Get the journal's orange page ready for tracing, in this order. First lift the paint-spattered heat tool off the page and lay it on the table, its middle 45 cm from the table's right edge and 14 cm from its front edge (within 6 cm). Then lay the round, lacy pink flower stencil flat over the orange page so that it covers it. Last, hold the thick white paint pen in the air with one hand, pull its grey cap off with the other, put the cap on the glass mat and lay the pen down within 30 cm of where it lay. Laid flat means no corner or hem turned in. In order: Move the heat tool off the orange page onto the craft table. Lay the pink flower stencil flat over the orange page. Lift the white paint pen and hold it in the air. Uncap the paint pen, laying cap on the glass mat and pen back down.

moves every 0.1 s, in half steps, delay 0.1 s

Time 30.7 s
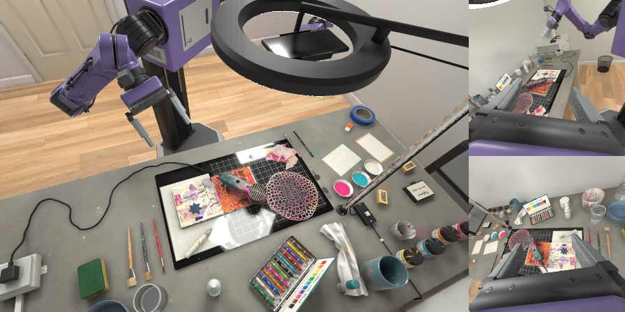C555 R466614343555563445421518441094e377635393 L559616445436524427439542567094e555576556

hold
R508508501500498502500
R518524503501496504500
R538548504503490509500
R556572505502486512500
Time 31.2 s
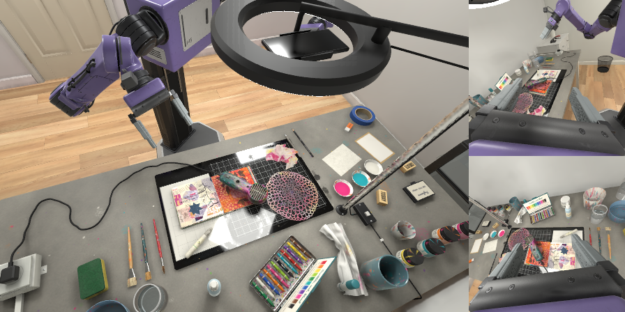C555 R468616343555564446422517440094e377635393 L559616445436524427439542567094e555576555

R570590505504480515500
R578602507503478517500
R582606507503478517500
R584608508503478517497
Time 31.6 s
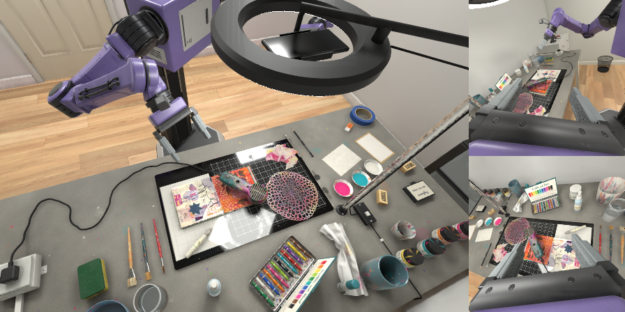C555 R481632344555570454428511432094e378632390 L559616445436524427439542567094e555576555

R584606508503478517500
R584606508503478517500
R584606508503478517500
R582608507505478517500
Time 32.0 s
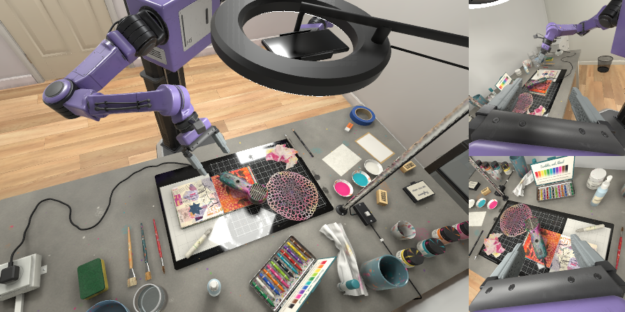C555 R496651345552577462437505423091e384623381 L559616445436525427439542567094e555576556

R578602505503478517500
R572598504503480517500
R562582504502482514500
R550562506502486511500
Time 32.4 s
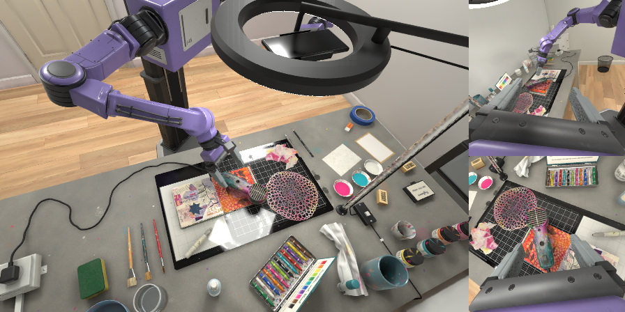C555 R509669346548583470447501415091e401599369 L559616445436525427439542567094e555576555

R532538505503490505500
R516516503
hold
hold
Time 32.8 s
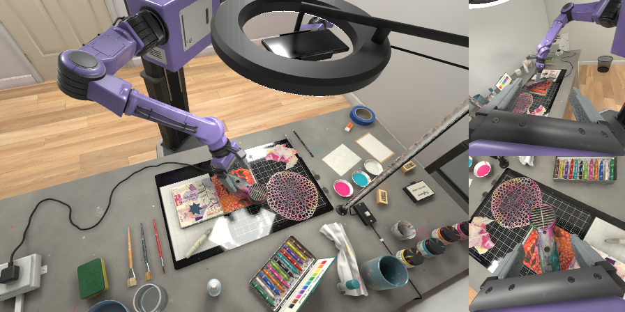C555 R515676347546585474451500413091e415590367 L559616445436524427439542567094e555576555

hold
hold
hold
R504512499500500500496
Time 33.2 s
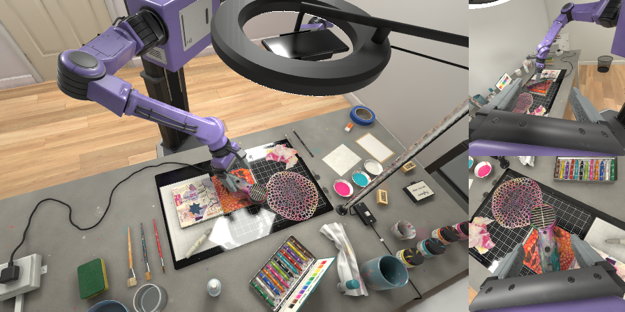C555 R515676347546585474451500413091e415590367 L559616445436524427439542567094e555576555

R509524497500500500492
R515542494
R519552493500502500495
R519558493
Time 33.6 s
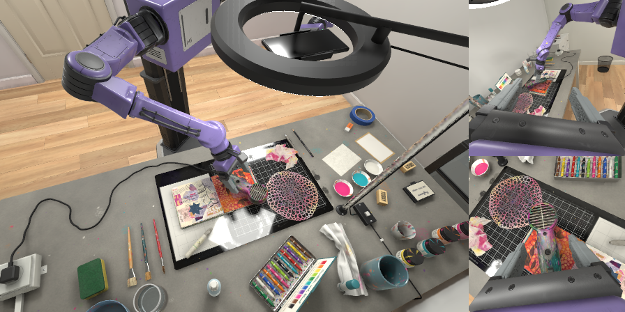C555 R516680346546585474451500413078e418591366 L559616445436524427439542567094e555576555

R519556493
R515548494
R513536496
R507520497
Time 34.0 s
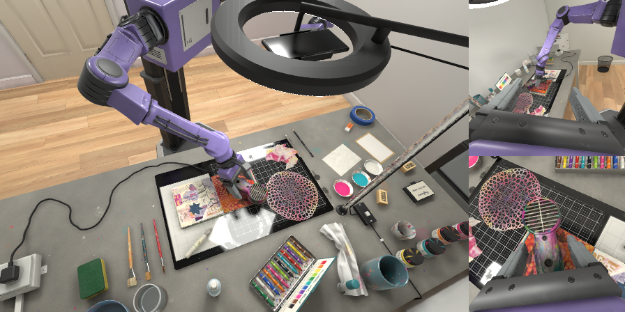C555 R520690345546585474451500413078e427593365 L559616445436524427439542567094e555576555

R504508499500500500497
R502500500500500500497
R500500500500500500460
R500500500500500500460
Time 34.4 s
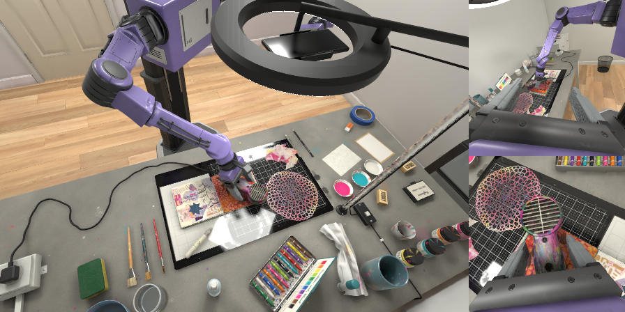C555 R520692345546585474451500413060e429594365 L559616445436524427439542567094e555576555

R500500500500500500460
R500500500500500500490
R498498500500500500490
R498488500500500500490
R498476500
R494456499
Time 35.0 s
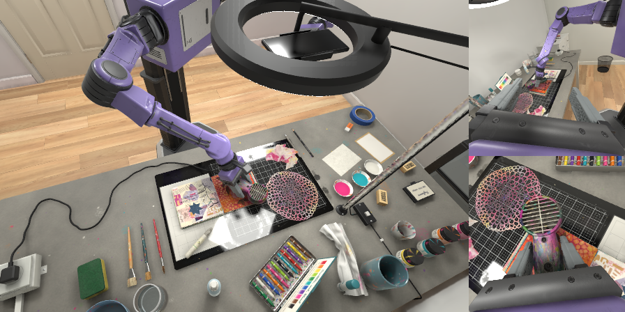C555 R520692344546585474451500413053e429594365 L559616445436524427439542567094e555576555

R486448500
R480452501
R480466501
R486482500
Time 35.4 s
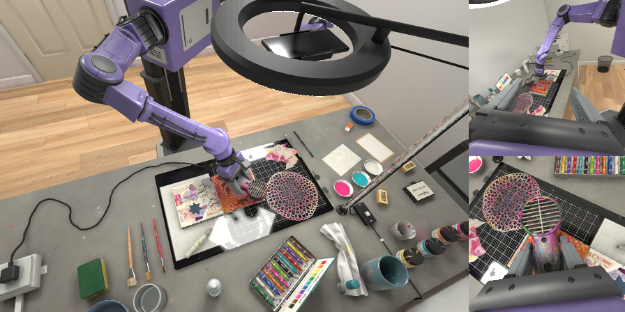C555 R518684344546585474451500413053e423591366 L559616445436524427439542567094e555576555

R494492501
hold
hold
hold
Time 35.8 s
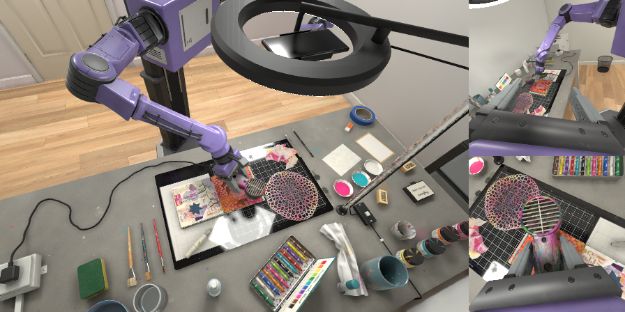C555 R517682344546585474451500413053e421591366 L559616445436524427439542567094e555576555

R482498499498504500500
R460498497498508500500
R426498496498512500500
R400498494500516500500
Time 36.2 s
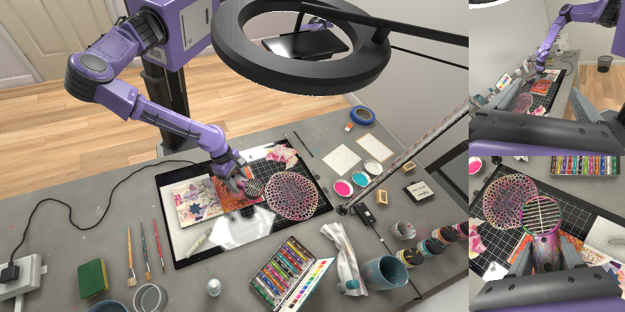C555 R514682344545585473449500414053e418592366 L559616445436524427439542567094e555576555

R387502496500520500500
R389504500502520498500e350656565
R386506504502522498500
R375504498500524500500
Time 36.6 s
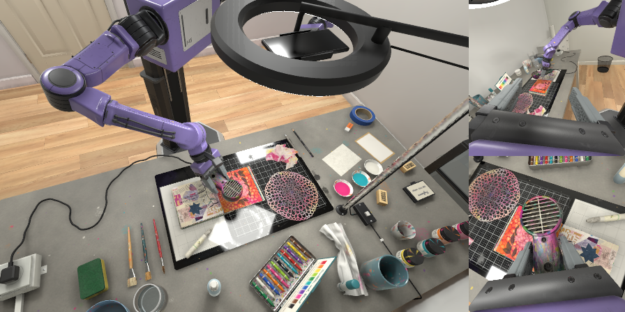C555 R496682344543585468440500420053e394609372 L558616445436524427439542567094e556576555

R367502494498524502500
R363500494498524502500
R363502494500524502500
R363502494500524502500
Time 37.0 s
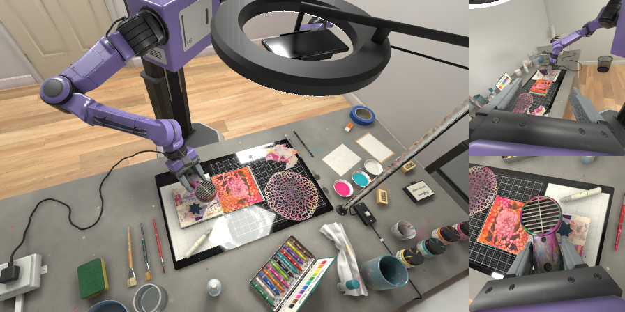C555 R477683344539584464431501428053e375628392 L559616445436524427439542567094e555576556

R365504494500524502500
R365504494500524502500e443472598
R365502496500524502500e448440585
R365502496500524502500e452412571
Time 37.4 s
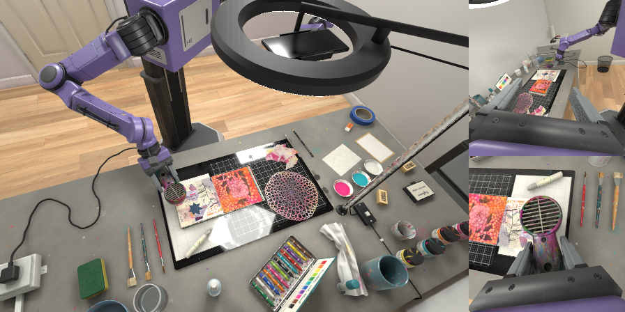C555 R451684343532585458420501440053e363630412 L559616445436524427439542567094e555576555

R373512495500524500500e464414559
R383528495500522500500e475418542
R415544498500516500500e490438515
R454556499e498462489
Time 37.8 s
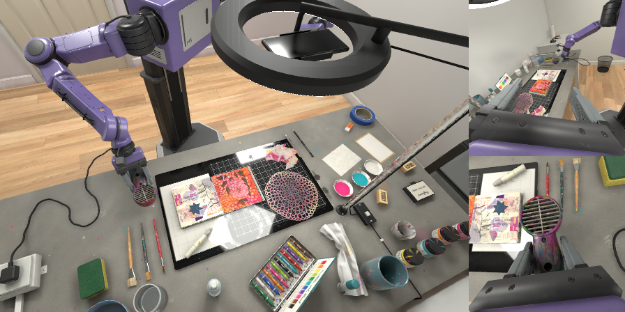C555 R428686342526585454412501452053e356615423 L559616445436524427439542567094e555576555

R486554502e504482474
R498544500500500502538e504496476
R500526502e503496484
hold
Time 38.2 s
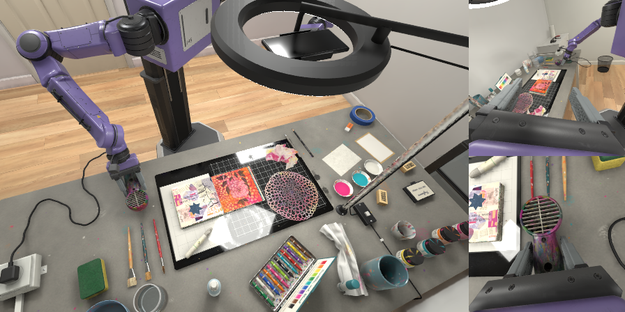C555 R422695342524585453410501455053e356610420 L559616445436524427439542567094e555576555

hold
hold
hold
R500482500e501480496
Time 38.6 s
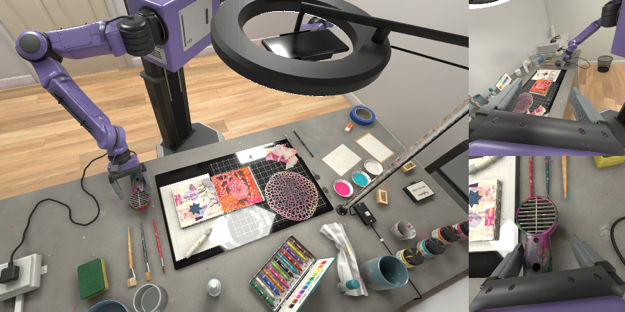C555 R422697342523585453411500455091e356610419 L559616445436524427439542567094e555576555

R502460500e499458496
R508428501e497442504 Le500500500
R520408501500498500500e499448508
R556418505498494498500e504468490
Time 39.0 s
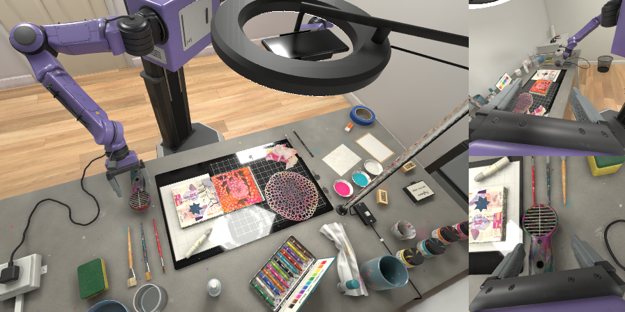C555 R423689342524585453411500455091e356604419 L559616445436524427439542567094e556576555

R594442509498488498497
R624472510498486498500
R634488510498484498495
R636500512498484498500
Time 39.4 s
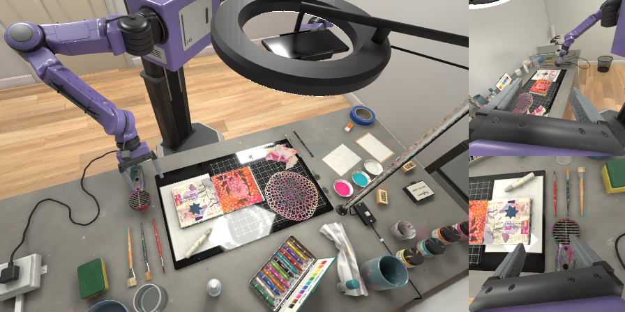C555 R439679343527584454414500450083e358601413 L559616446436524427439542567094e556576555

R636504514498484500496
R636506514498486500500
R636508514498486498495
R636508512498484498500
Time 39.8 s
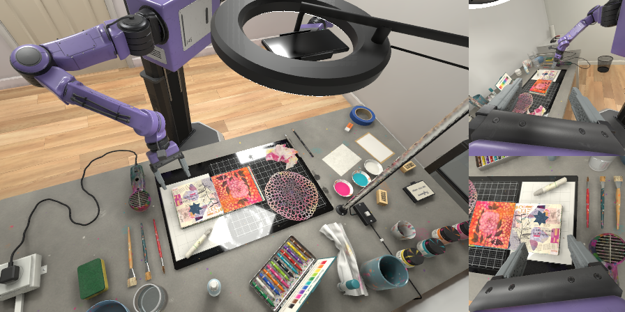C555 R463680345532584455419500442074e368606394 L559616445436524427439542567094e556576555

R636508514498484498495
R636508514498484498500
R636508514498484498496
R634508514498484498500
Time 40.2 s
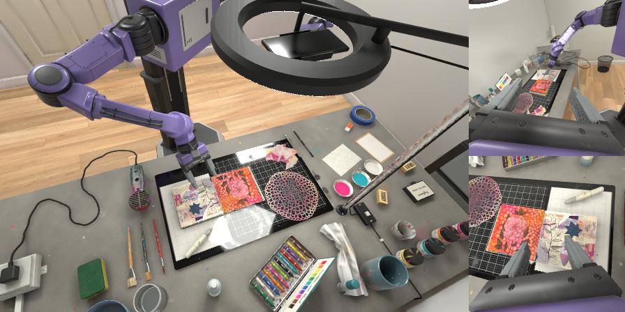C555 R487681347537583458424500434065e385608377 L559616445436525427439542567094e556576555

R634508514498484498495e623500451
R636508514498484498500
R635510516498484498496
R636508514498486498500
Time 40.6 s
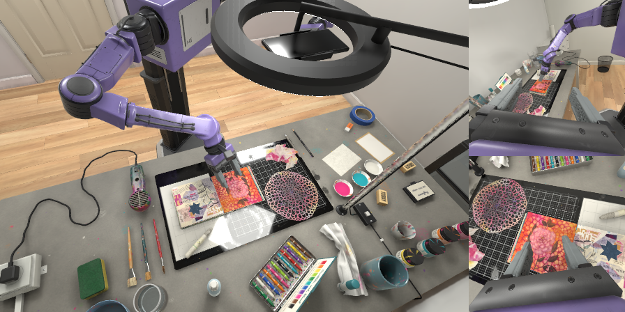C555 R511683349541582461431500427056e408607367 L559616445436525427439542567094e555576555

R634510514498486498496
R634514514498486498500
R630520513498488498500
R624526512498492498500
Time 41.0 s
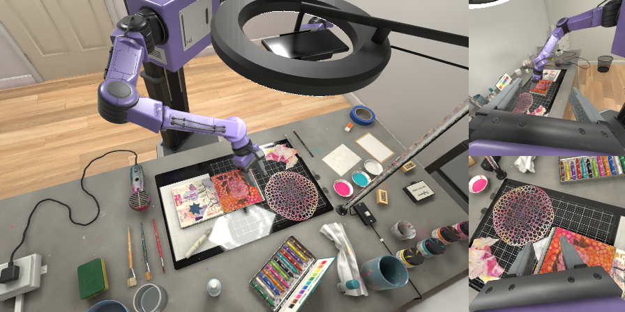C555 R532685351545582463437500423052e430608365 L559616445436524427439542567094e555576555

R612530510
R590528509
R562520504
R532512501
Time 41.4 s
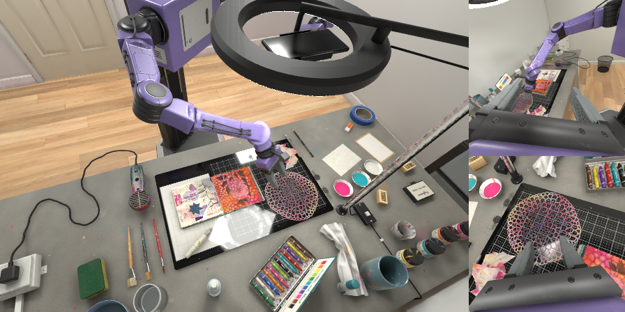C555 R554690353546581464440500420052e451611369 L559616445436524427439542567094e555576555

hold
R500502498
hold
hold
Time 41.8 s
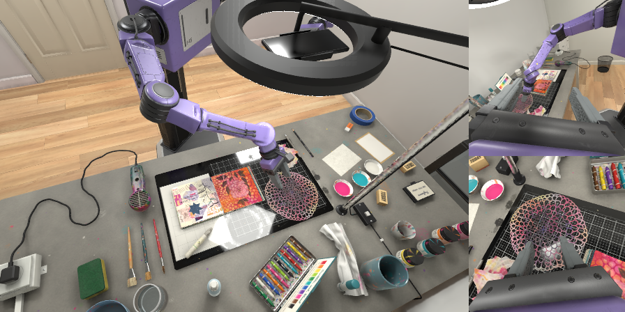C555 R557691353547581464440500420052e455613371 L559616445436524427439542567094e555576555

R502516498
R505532497
R507542495
R505540495
R502536498
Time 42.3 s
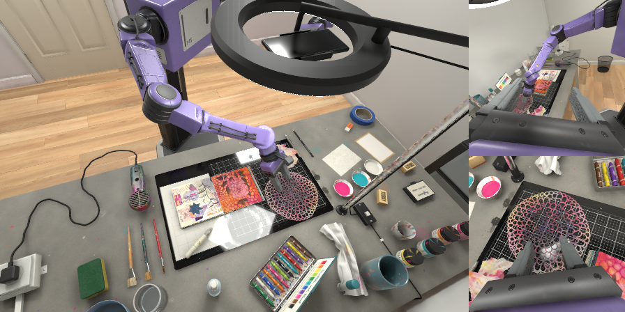C555 R558696353547581464440500420052e456615372 L559616445436524427439542567094e555576555

R500530500
hold
R498512500
R500512500502500500494
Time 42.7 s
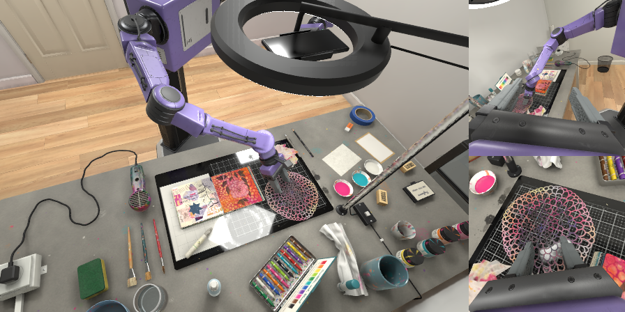C555 R558700352547581464440500420052e458618373 L558616446436524427439542567094e555576555

hold
hold
hold
R500512500502500502492
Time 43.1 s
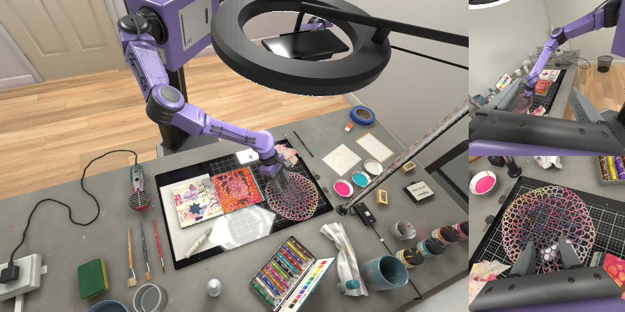C555 R558700352548580464440500420046e458618373 L558616446436524427439542567094e555576555

hold
hold
hold
hold
R502502498500500500500
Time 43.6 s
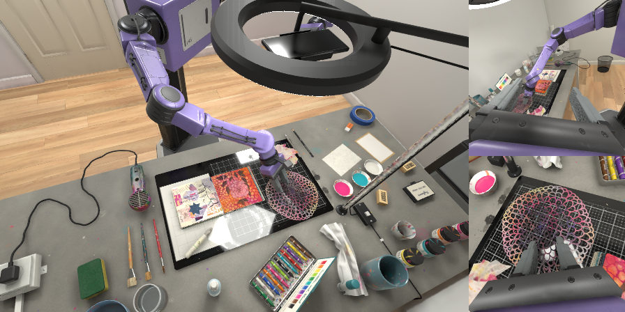C555 R558700352547581464439500420039e458618373 L558616446436524427439542567094e555576555

hold
hold
R500502500500500500503
hold
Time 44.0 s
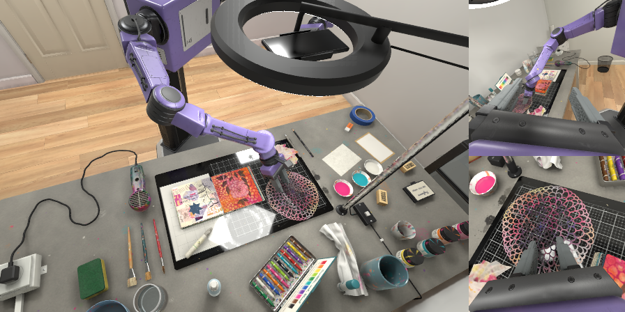C555 R558700352547580464439500420038e458618373 L559616445436524427439542567094e555576555

hold
R500508500502500500496
R500512500502500500490
hold
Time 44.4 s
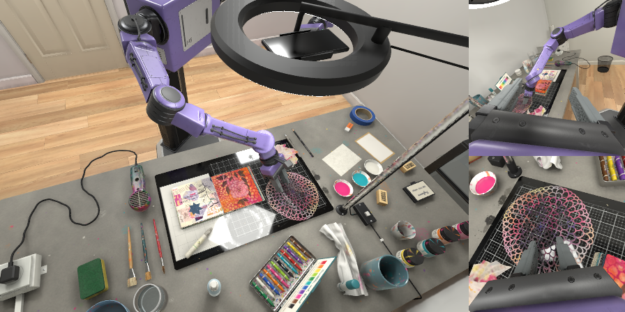C555 R558700352547580464439500420032e458618373 L559616446436524427439542567094e555576555

R498512500500500502497
hold
R500512500502500502490
hold
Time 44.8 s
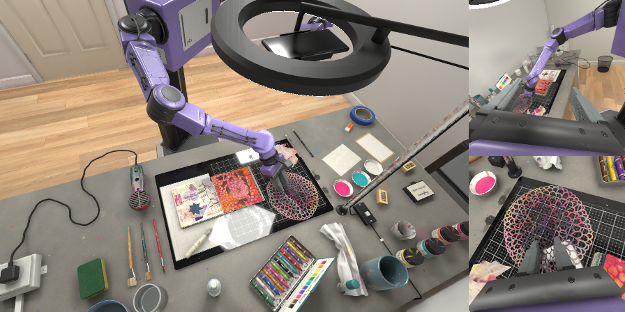C555 R558700352547580464439500420020e458618373 L558616446436524427439542567094e555576555

R498512500502500500490
R498512500502500500490
hold
R500510500502500502503
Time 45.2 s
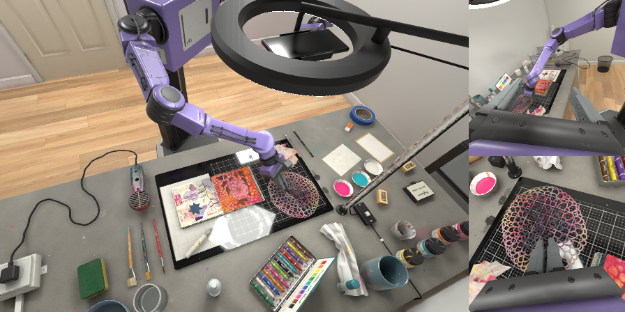C555 R558700352548580464439500420010e458618373 L558616446436524427439542567094e555576555

R500506500
R500492500
R498476500
R500460500
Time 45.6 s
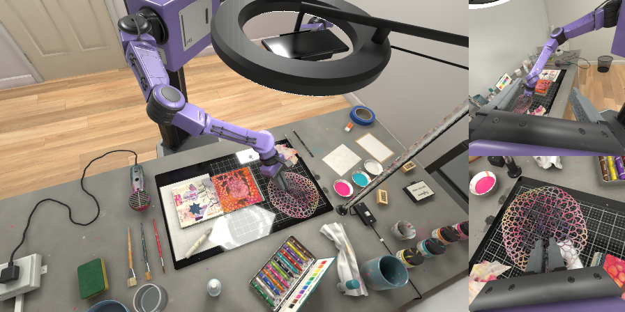C555 R558699352547581464439500420013e458618373 L559616445436524427439542567094e555576555

R498456500
R500468502
R500484500
hold
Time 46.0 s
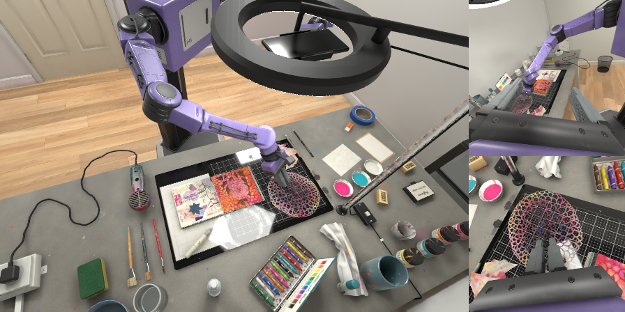C555 R558693352547581465439500420013e456614371 L559616445436524427439542567094e555576555

hold
hold
R492482501
R482464501
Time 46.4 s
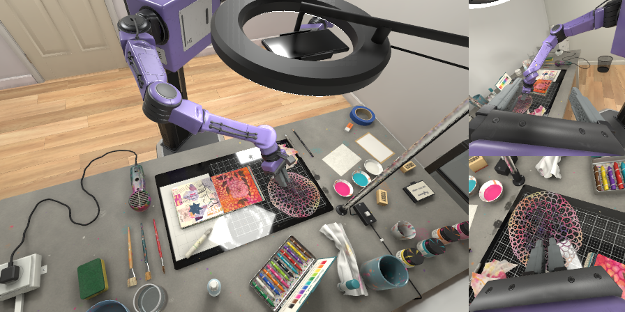C555 R558693352547581465439500420013e456614371 L559616445436524427439542567094e555576555

R457446503
R430446505
R404462507
R388482506
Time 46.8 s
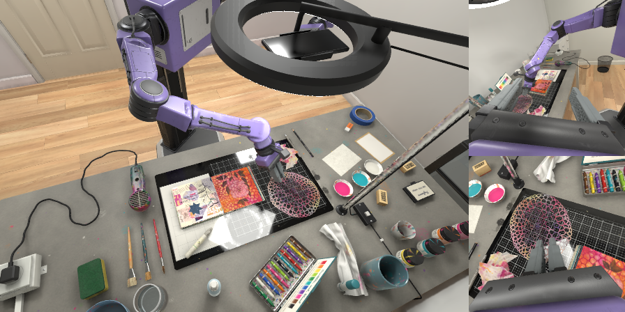C555 R550684353547581464439500420013e449609368 L559616445436524427439542567094e555576555

R377500506
R375504508
R375506508
R377506508
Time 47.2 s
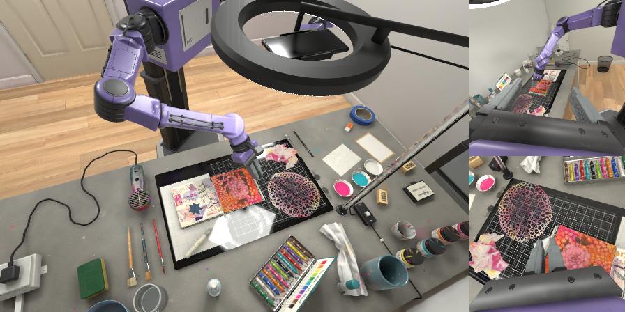C555 R529683354547581464439500420013e429606364 L559616445436524427439542567094e555576555

R377512508
R385520508
R416544507
R453562504
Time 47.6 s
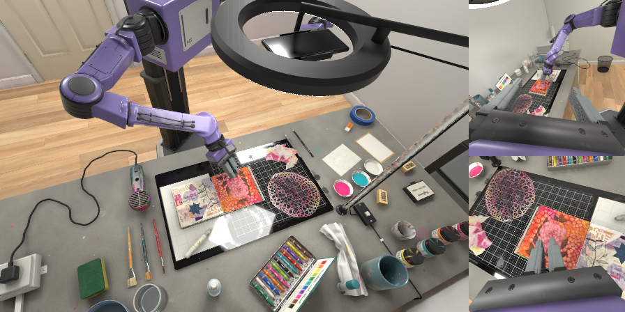C555 R508685356547581464439501420013e408607367 L559616445436524427439542567094e555576555

R482562501
R496550501
R498534500
R500526502500500500513
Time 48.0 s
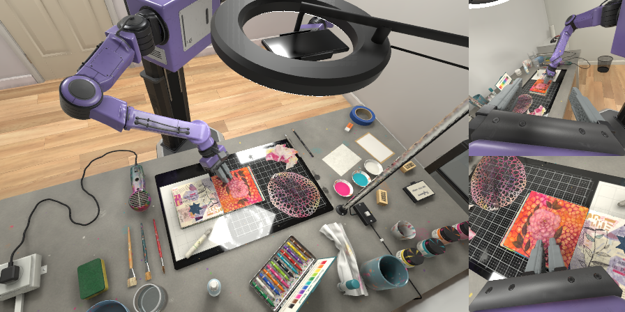C555 R504695356547581465439500420013e406609368 L559616445436524427439542567094e555576556

R498516500
hold
hold
R498510500502500502513
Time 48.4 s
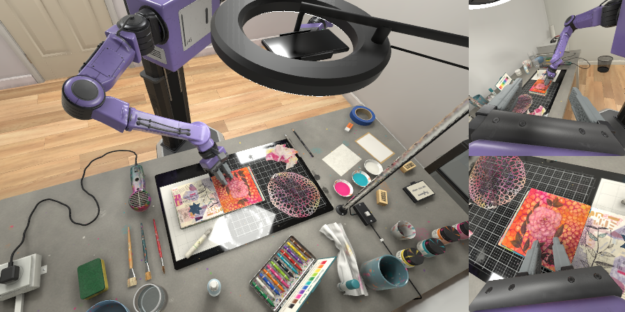C555 R504697356548580464439500420026e407609367 L558616446436524427439542567094e555576555

hold
R498510500502500502513
hold
hold
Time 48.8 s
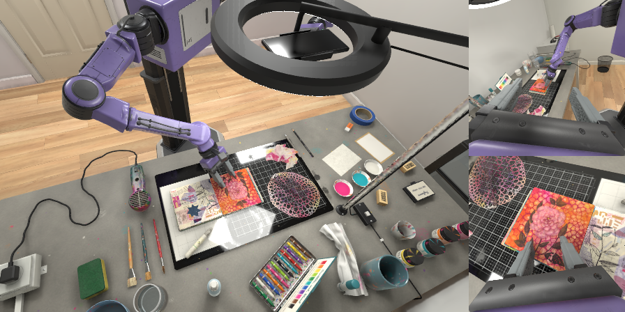C555 R504697356547581464440500420052e407609367 L559616446436524427439542567094e555576555

hold
R500494498
R508476499
R533454497
R561440496500498500494
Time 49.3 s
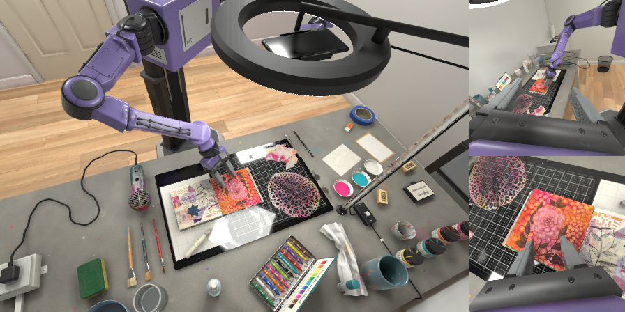C555 R505695356547581465439500420052e407609367 L559616445436524427439542567094e555576555

R592454495500496500500e569496487
R612478494500494500494e598500486
R625500494
R629506495500494500495
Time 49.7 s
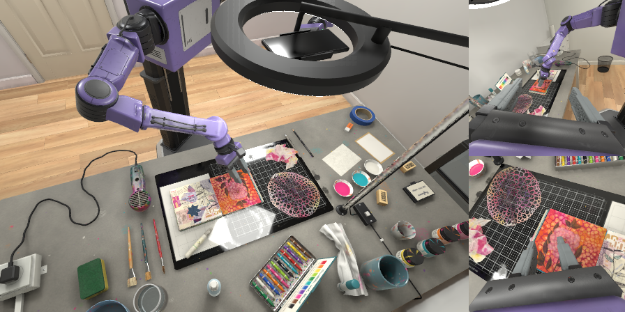C555 R518688355547581466441500419041e417608365 L558616446436524427439542567094e555576555

R629506495
R624506496500494498496
R618504495
R610504494500496498500
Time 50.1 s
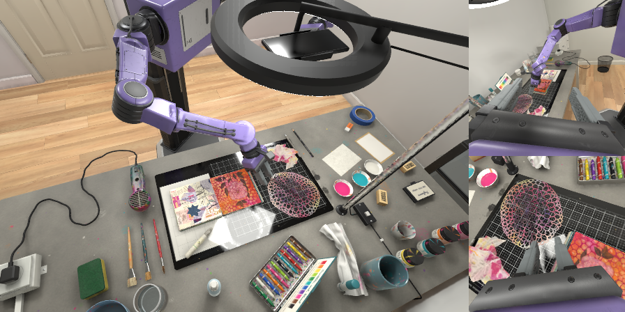C555 R543689354548581468444500417032e439609366 L559616445436524427439542567094e555576555

R588504494
R561504496498496500500
R533500497
hold
